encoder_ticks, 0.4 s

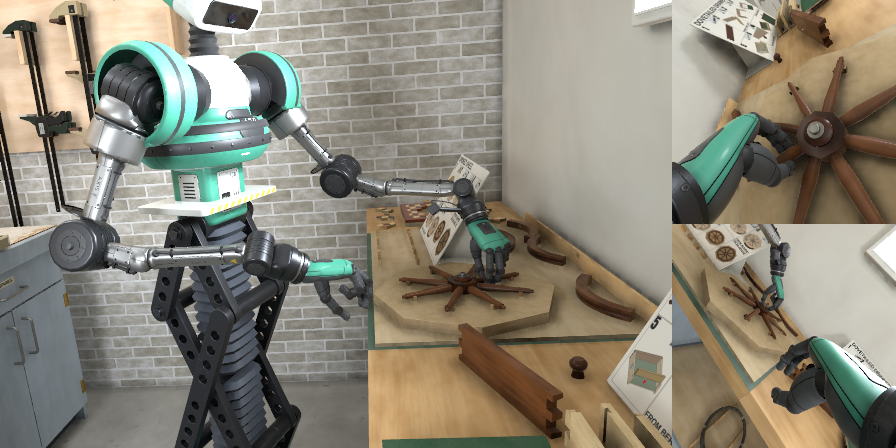R joints -22 22 -11 118 50 -38 -50, 368 -102 946, 36 20 -91, 58 71 39, 26, tips 15 26 124, 24 67 125, 6 67 125, -10 40 66, -21 39 60. L joints 27 18 -7 62 48 -63 -55, 554 255 899, 1 1 -100, -72 69 0, 15, tips 14 -31 124, 23 -61 126, 7 -61 125, -10 -42 59, -21 -40 54. Torso joints 446. Base. Camera 775 -974 1344, -43 87 -23, 90 43 -7
1796,2300,1926,3390,2619,1617,1482,26,15,26,124,24,67,125,6,67,125,-10,40,66,-21,39,60,2352,2257,1970,2748,2598,1333,1428,15,14,-31,124,23,-61,126,7,-61,125,-10,-42,59,-21,-40,54,446,0,0,2048

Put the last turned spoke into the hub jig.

1796,2301,1926,3390,2619,1617,1482,26,15,27,124,24,67,125,6,68,125,-10,41,66,-21,39,60,2350,2257,1969,2753,2598,1329,1432,17,13,-29,124,23,-63,126,7,-63,125,-11,-42,59,-21,-40,54,446,0,0,2048
